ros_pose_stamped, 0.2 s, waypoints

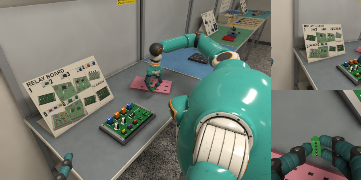R 377 -257 114, 2 1 -100, 78 63 2, 9, tips 0 -13 146, 12 13 147, -12 13 147. L 349 478 326, 76 -64 -7, -64 -77 6, 126, tips 0 75 145, 12 -74 147, -12 -74 147. Base. Camera 61 555 664, 40 -74 -55, -88 -47 -1
right_pose: {position: {x: 0.3771, y: -0.2575, z: 0.1144}, orientation: {x: 0.433, y: 0.901, z: 0.009, w: 0.006}}
right_gripper: {position: 0.0090}
right_thumb: {thumb_x: 0.0000, thumb_y: -0.0130, thumb_z: 0.1458}
right_index: {index_x: 0.0115, index_y: 0.0129, index_z: 0.1470}
right_middle: {middle_x: -0.0115, middle_y: 0.0133, middle_z: 0.1465}
left_pose: {position: {x: 0.3488, y: 0.4784, z: 0.3260}, orientation: {x: 0.694, y: -0.232, z: 0.633, w: 0.251}}
left_gripper: {position: 0.1261}
left_thumb: {thumb_x: 0.0000, thumb_y: 0.0751, thumb_z: 0.1454}
left_index: {index_x: 0.0115, index_y: -0.0741, index_z: 0.1465}
left_middle: {middle_x: -0.0115, middle_y: -0.0741, middle_z: 0.1465}
base: {forward: 0.0000, left: 0.0000, turn_left: 0.000}

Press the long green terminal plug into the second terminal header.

right_pose: {position: {x: 0.3677, y: -0.1994, z: 0.1138}, orientation: {x: 0.583, y: 0.812, z: 0.008, w: 0.007}}
right_gripper: {position: 0.0000}
right_thumb: {thumb_x: 0.0000, thumb_y: -0.0005, thumb_z: 0.1404}
right_index: {index_x: 0.0115, index_y: 0.0029, index_z: 0.1430}
right_middle: {middle_x: -0.0115, middle_y: 0.0051, middle_z: 0.1432}
left_pose: {position: {x: 0.3489, y: 0.4786, z: 0.3259}, orientation: {x: 0.694, y: -0.232, z: 0.633, w: 0.251}}
base: {forward: -0.0002, left: -0.0001, turn_left: 0.000}
